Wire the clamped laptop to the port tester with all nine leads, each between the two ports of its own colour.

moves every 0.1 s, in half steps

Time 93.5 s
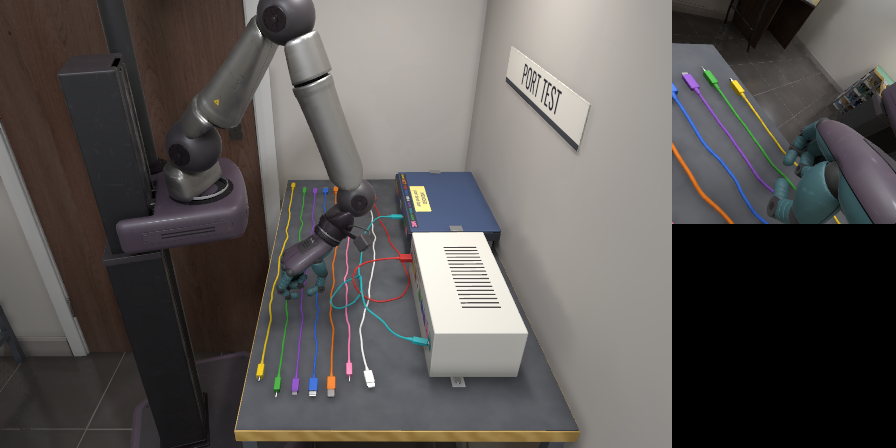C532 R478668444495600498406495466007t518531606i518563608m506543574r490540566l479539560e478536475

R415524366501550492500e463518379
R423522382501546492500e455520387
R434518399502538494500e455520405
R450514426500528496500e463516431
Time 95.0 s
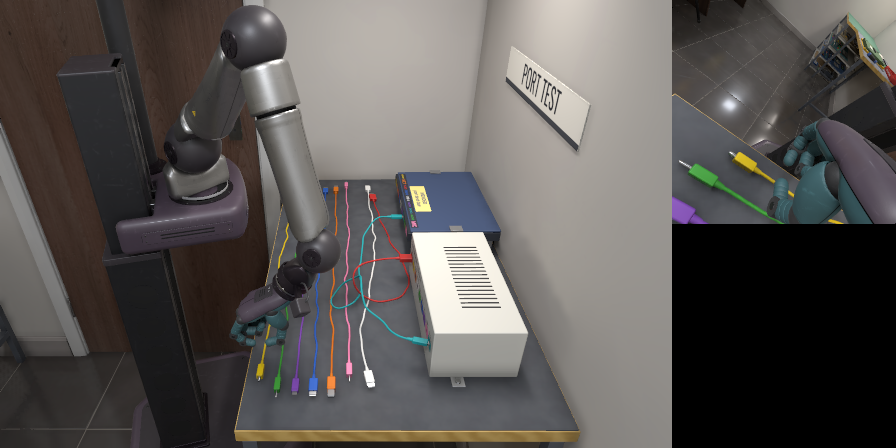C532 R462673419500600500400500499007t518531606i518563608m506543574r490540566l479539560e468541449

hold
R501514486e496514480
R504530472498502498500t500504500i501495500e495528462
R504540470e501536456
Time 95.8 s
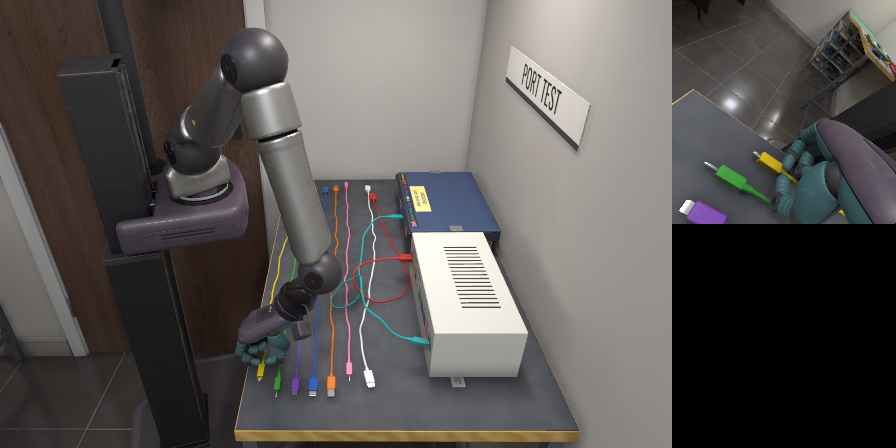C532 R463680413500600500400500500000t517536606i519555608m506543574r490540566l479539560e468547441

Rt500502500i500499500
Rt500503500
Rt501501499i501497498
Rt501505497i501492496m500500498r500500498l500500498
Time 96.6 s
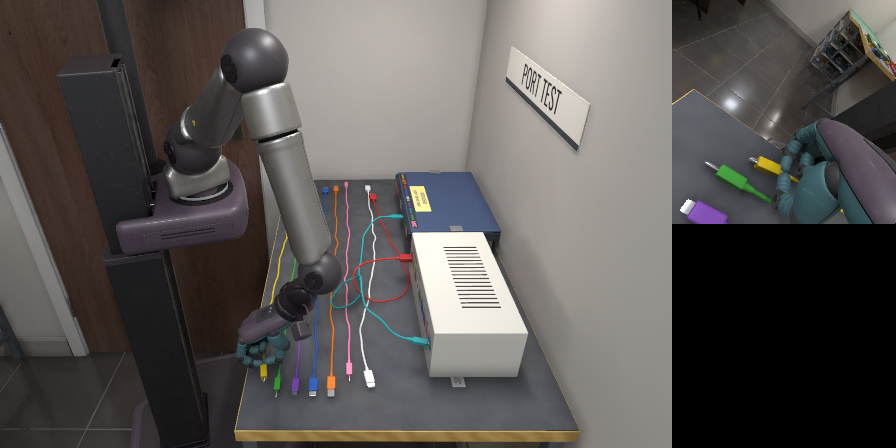C532 R463680413500600500400500500000t518538605i522552608m506543570r490540563l479539557e469547441

R498498500i499495498m500500497r500500497
R497494492m500500497r500500497l500500498
R498486480m500500497r500500497l500500498
R499476464
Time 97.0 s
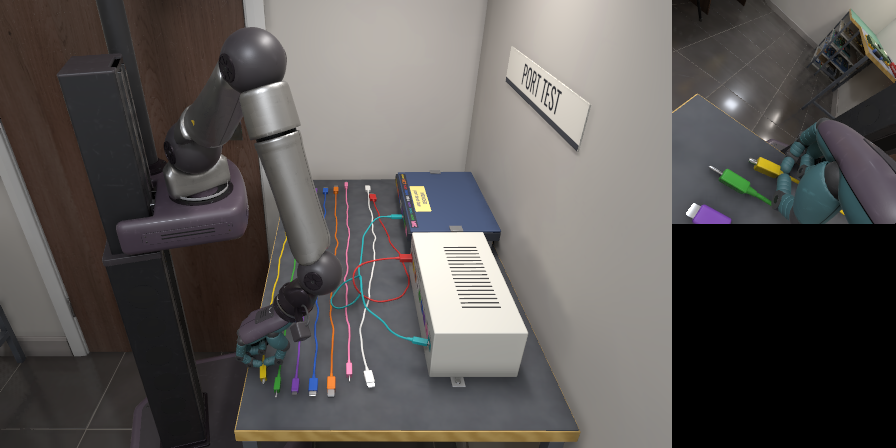C532 R463679411500600500400500500000t517537606i519552608m507543566r490540559l479540554e468547441

R503468456500496500500t501505498m500500497r500501498l500501498
R516466479500486500500
R533468517498474500500
R552468556498460500500m500501499r499501499l500501499
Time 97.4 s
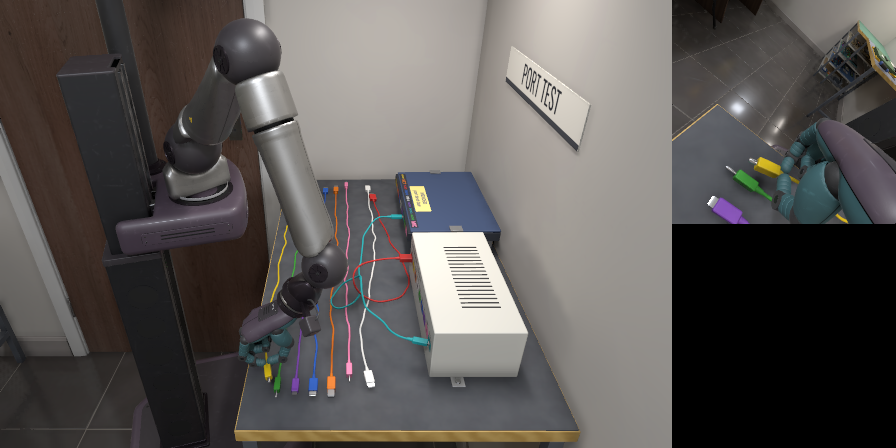C532 R467674409500600500400500490000t517537606i519552608m507543564r491541558l479541552e466544443

R565464583498448500500
R576460596498440500500
R582460604498434498500t501506497i501494496m500501499r500501499
R585464608498432498500
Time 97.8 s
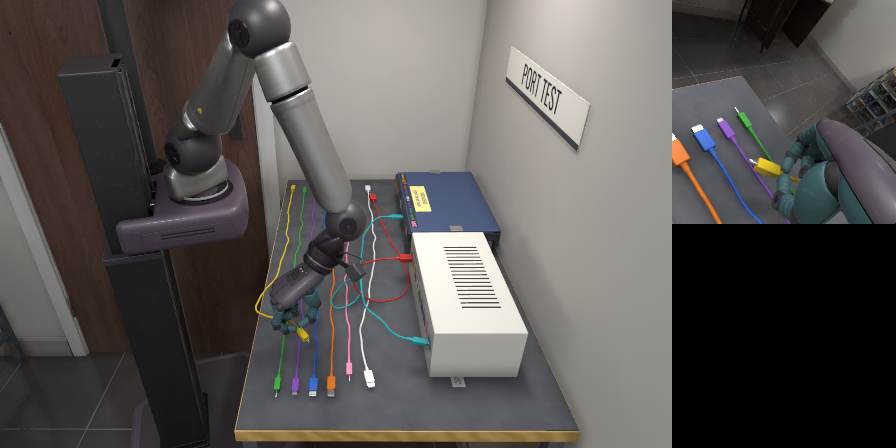C532 R481667426501600498411500455000t517537606i519552608m507545563r490542557l478541551e469537456

R585470610498432498500t501505498i501495497r500501499
R587478610498432498500r500501499
R587486608498432498500
R587494608498432498500
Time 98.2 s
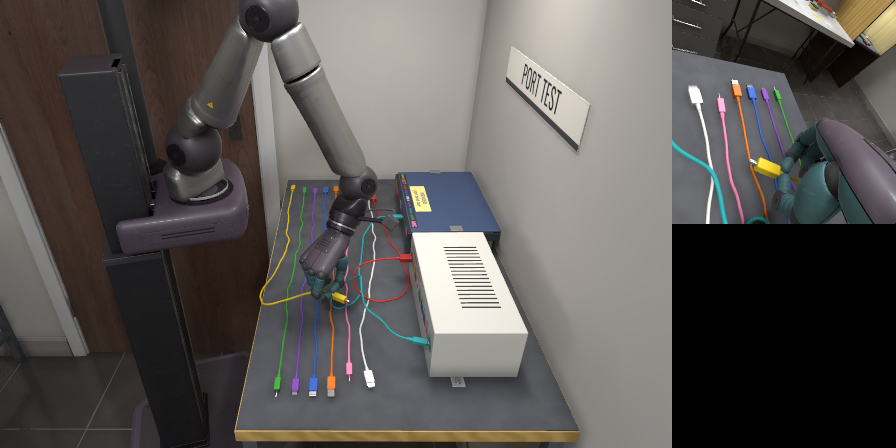C532 R496663444502600498436500423000t517537606i519552608m507545563r490543556l478541551e472533469

R587500608498432498500
R584504604500434498500
R580506598500438498500
R577508582500446498500
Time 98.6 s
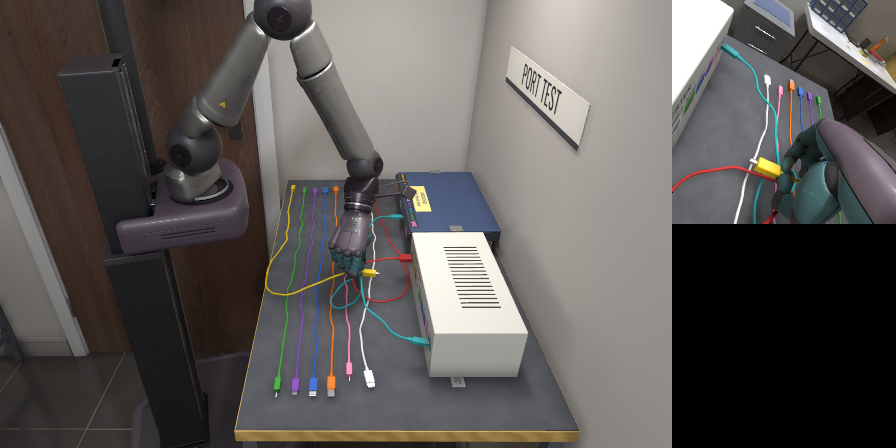C532 R511664462504600498471499404000t517537606i519552608m507545563r490543556l478541551e476534478

R571512565500458498500
R565514541500472498500
R556514520
R537510505
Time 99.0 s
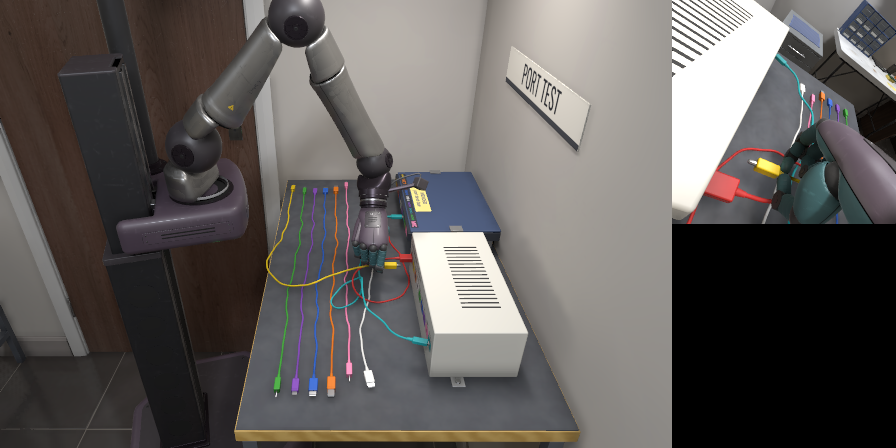C532 R523667469505600499487499401000t517537606i519552608m507545563r490543556l478541551e482538481

R518506501
hold
hold
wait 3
R498498496
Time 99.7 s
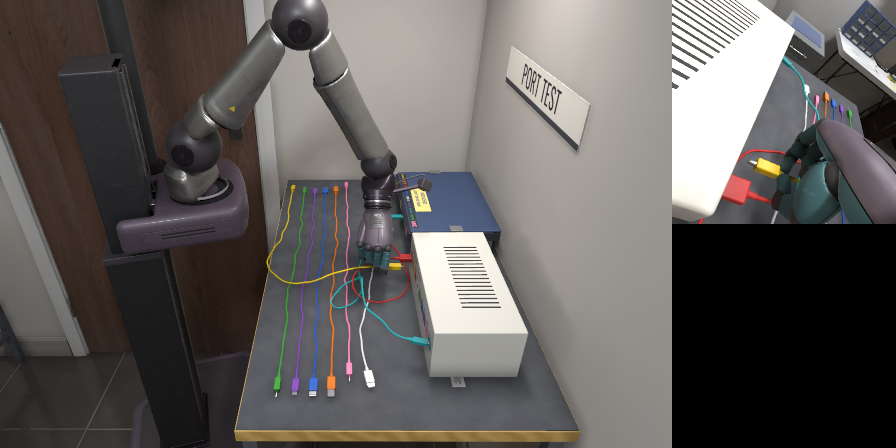C532 R524667470505600499487499401000t517537606i519552608m507545563r490543556l478541551e483539481

hold
hold
hold
R508500499502502496500
R516498499502504494500
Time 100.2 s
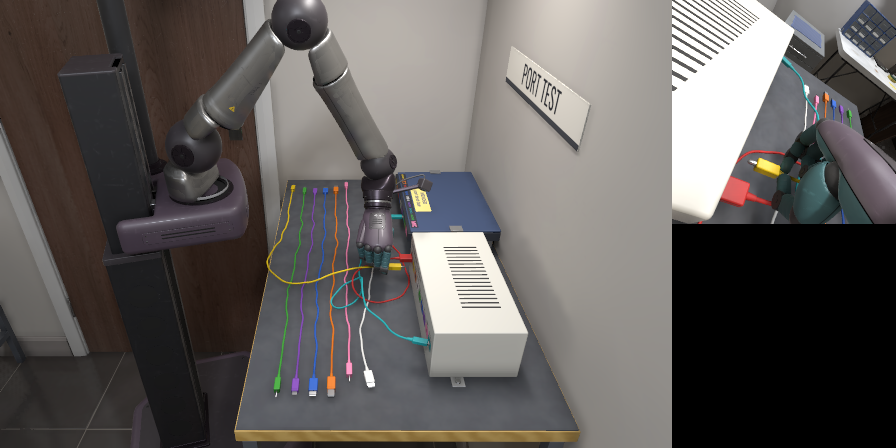C532 R524667469505600499487500401000t517537606i519552608m507545563r490543556l478541551e483539481

R520498498502504494500
R516498499
R514500499
R512500499
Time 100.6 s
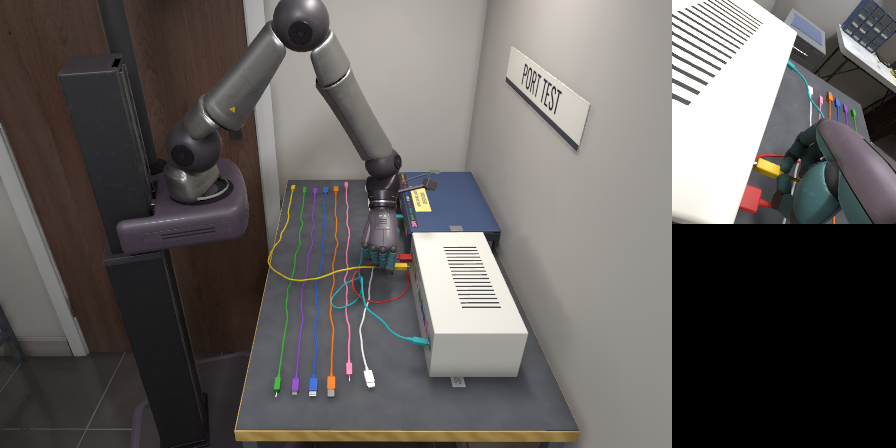C532 R528667469508600499485501401000t517537606i519552608m507545563r490543556l478541551e484540481

hold
R504498500
hold
hold
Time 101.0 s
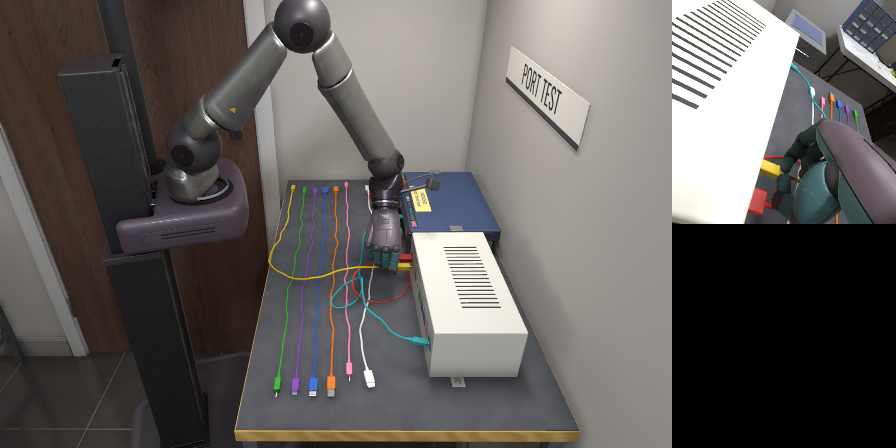C532 R529667469508600499485501401000t517537606i519552608m507545563r490543556l478541551e484540481

hold
R504498500t502509496i502492495m500500501r500500501
R508498501t503513493i503488492
R512498501t503516491i504485489
R516498501t503519488i504482486r500501499
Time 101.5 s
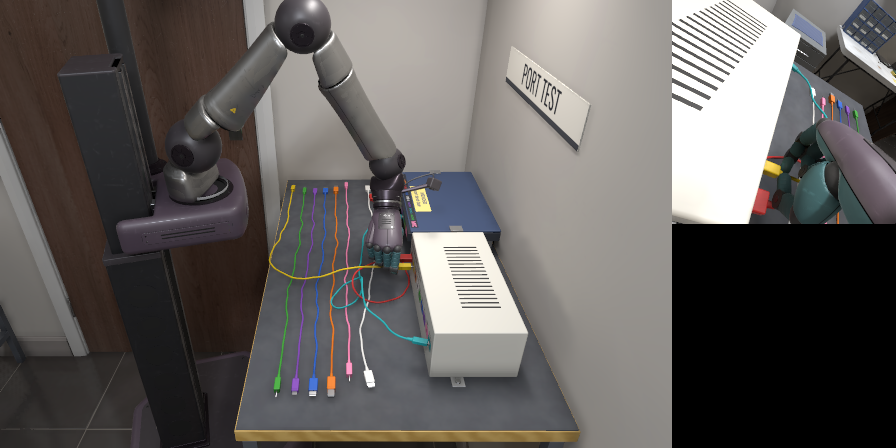C532 R530667469508600499485501401000t517538606i519552608m507545563r490542557l478541551e485541481

R520498500t504521486i505481484
R522498500t505523484i505479483m500500499
Rt506524482i506477481
R514498501t506524482
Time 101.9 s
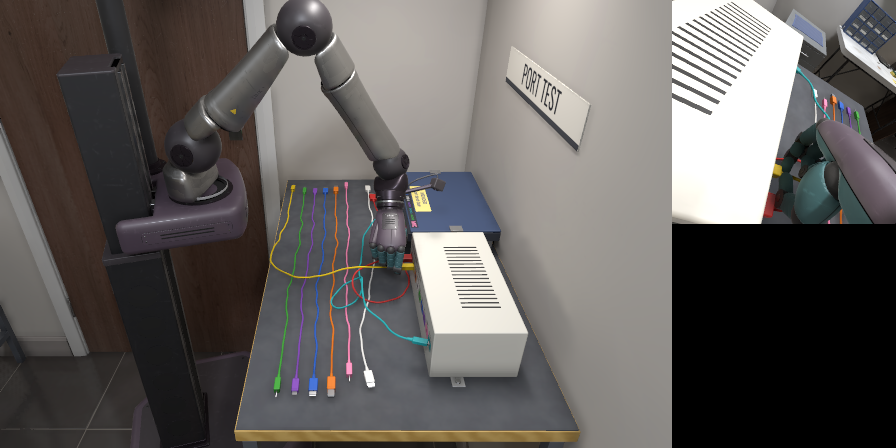C532 R532667469507600499484500401000t515539606i519552608m507545563r490543556l478541551e485542480

Ri506476480
Rt507525481
hold
R512496501
R504498500
R496498500i506476479
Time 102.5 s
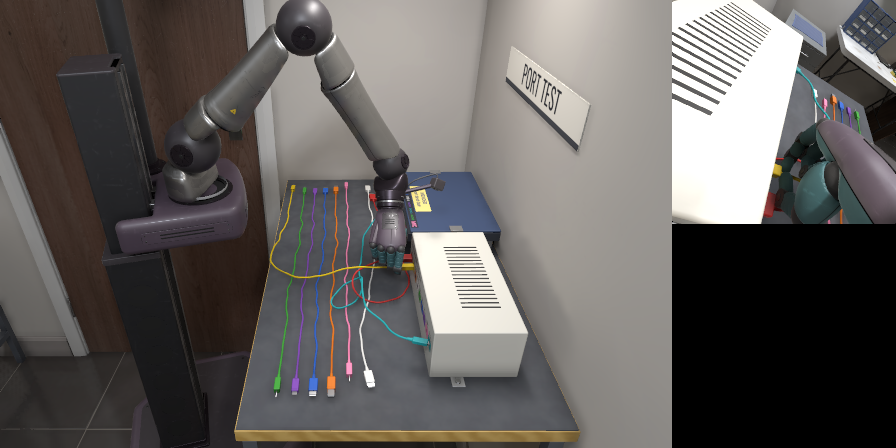C532 R532667469508600499484500401000t515540606i519552608m507545562r490543556l478541551e485541481

Rt505518487i504483486m500500502r500499502l500500501
Rt503504496i501498495m500499507r500497504l501498505
Rt502493501i499509499m500500507r500498508
Rt502491502i498511500m500499509r500499505l501498507
